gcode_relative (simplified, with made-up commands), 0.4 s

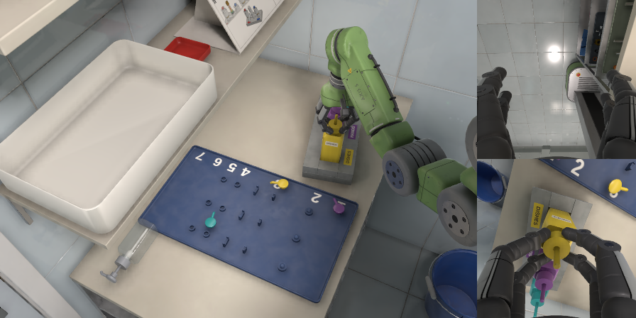R 432 -484 1013, 0 0 -100, 86 52 0, 13, tips 19 -14 146, 18 15 146, -18 14 146, -18 -14 146. L 468 359 1043, 0 0 -100, 0 -100 0, 126, tips 18 74 147, 18 -74 147, -18 -74 147, -18 74 147. Base. Camera 189 321 1873, 37 -52 -77, -86 -51 -7

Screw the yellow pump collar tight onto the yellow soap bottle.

T1 G91 G1 X-0.2 Y-0.5 Z-0.4 A0.0 B0.1 C-45.0 S0.0
